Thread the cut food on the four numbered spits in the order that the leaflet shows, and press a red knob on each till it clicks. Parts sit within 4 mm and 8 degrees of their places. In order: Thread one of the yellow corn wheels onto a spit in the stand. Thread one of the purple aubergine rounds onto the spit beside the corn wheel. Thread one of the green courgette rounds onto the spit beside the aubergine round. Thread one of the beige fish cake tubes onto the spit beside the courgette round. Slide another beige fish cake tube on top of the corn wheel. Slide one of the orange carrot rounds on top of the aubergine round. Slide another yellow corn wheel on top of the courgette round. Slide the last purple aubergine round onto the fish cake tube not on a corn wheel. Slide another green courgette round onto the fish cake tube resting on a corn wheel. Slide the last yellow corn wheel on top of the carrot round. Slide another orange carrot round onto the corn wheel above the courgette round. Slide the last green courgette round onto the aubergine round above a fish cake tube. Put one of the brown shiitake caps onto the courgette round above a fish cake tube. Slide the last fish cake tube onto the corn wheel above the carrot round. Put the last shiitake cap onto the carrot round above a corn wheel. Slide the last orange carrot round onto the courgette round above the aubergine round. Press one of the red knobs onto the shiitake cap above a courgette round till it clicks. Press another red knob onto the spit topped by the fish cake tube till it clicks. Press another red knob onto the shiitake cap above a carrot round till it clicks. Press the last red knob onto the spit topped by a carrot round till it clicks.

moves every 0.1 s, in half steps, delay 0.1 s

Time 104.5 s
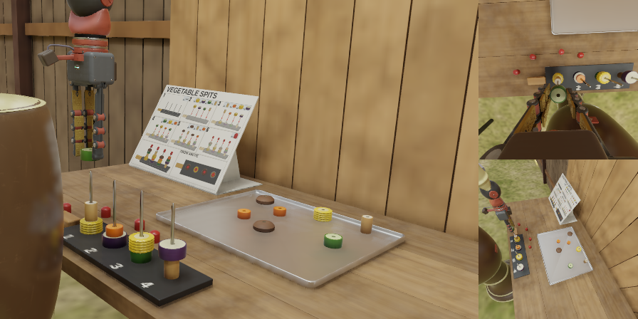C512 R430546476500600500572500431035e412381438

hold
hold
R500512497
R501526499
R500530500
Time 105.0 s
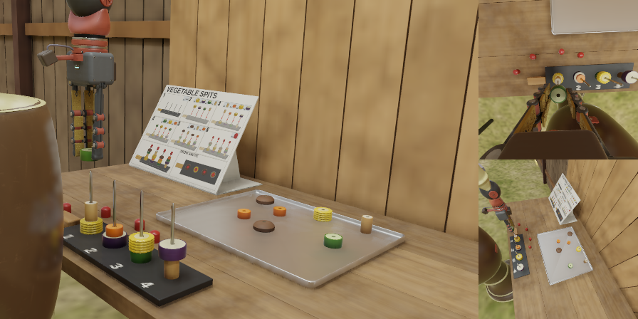C512 R430548475500600499572500431035e414383441

R500528500
R500532497
R500538494
R500546497
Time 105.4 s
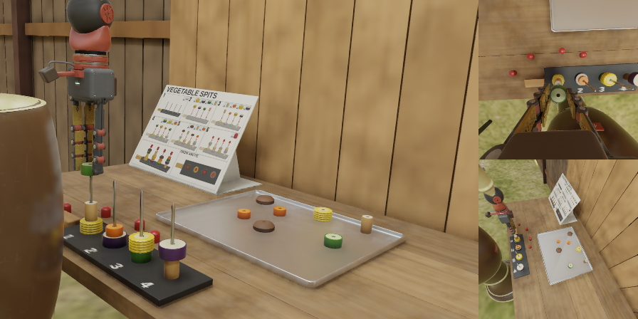C512 R430556476500600499572500431035e416388447

R498556496
R500550497
R500534497
R500514497
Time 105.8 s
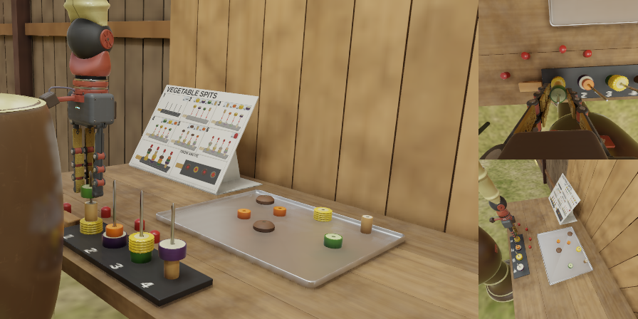C512 R430567476500600499572500431035e420397455

hold
hold
hold
hold
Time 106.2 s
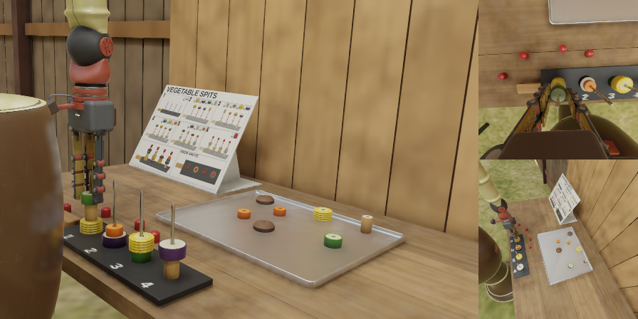C512 R430568476500600500572500431035e420397455

hold
R501498499
hold
R501498499
hold
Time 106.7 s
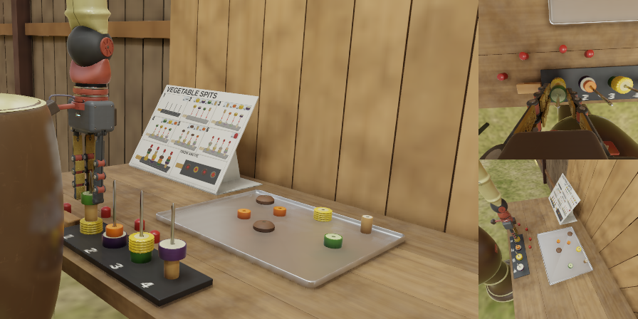C512 R430568476500600499572500431035e421397456

hold
hold
R500496497500500500523
hold
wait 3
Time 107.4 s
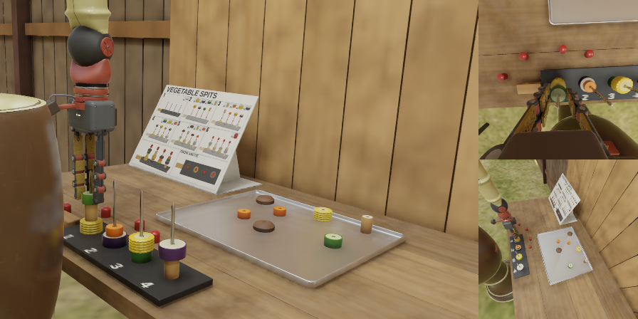C512 R430568476500600499572500431035e421397456

hold
hold
hold
hold
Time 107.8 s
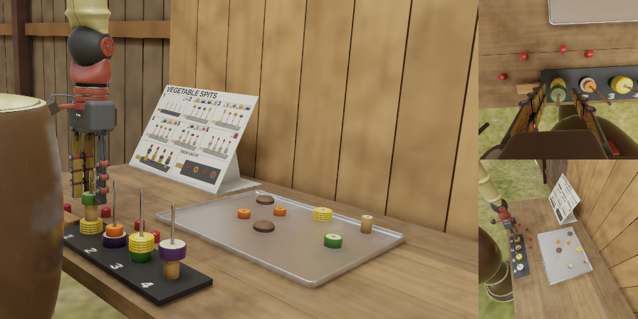C512 R430568476500600499572500431058e421397456

hold
R500486497
R500466497
R500438497
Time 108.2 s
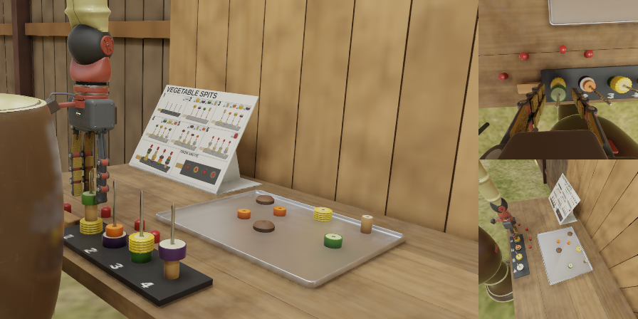C512 R430567476500600499572500431058e420396455

R500416497
R516410504
R541420512
R568450521
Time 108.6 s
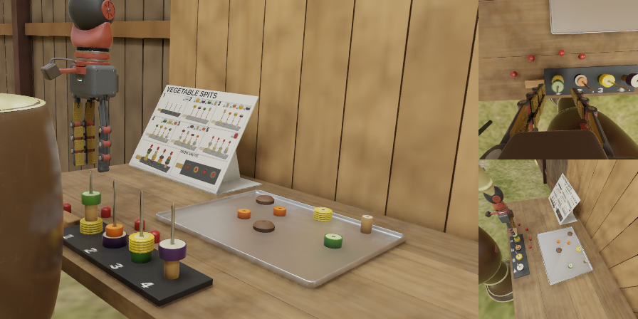C512 R434548477500600500572500431058e415383441

R590486530
R601510533
R604518533
R601518530
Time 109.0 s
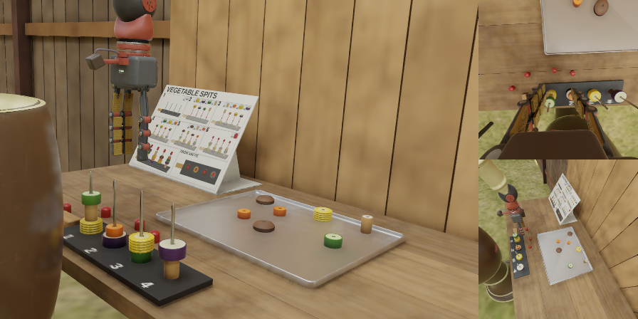C512 R451548484499600499572500431058e423385443

R600518529
R601518530
R603518532
R601518533
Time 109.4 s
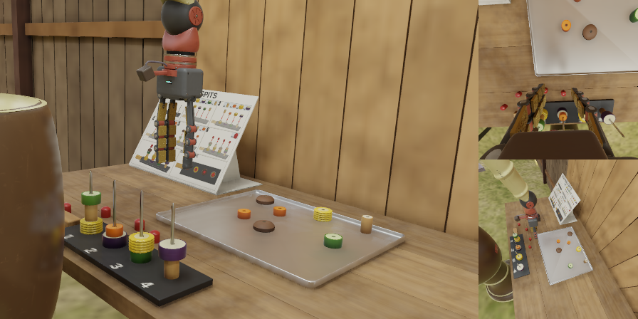C512 R475553492499600499572500431058e439394451

R601520533
R600520532
R603518532503500497500
R603518532
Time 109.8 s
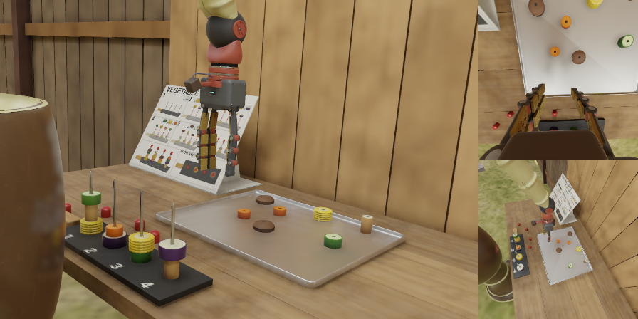C512 R494557499499600499572500431058e448401455

R601518530
R600518532
R601518533
R600518532
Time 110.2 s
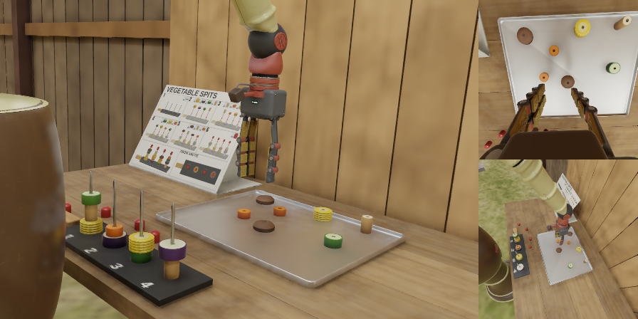C512 R518561507499600500572500431058e463416460

R600518532
R598518533
R598518533
R594522532
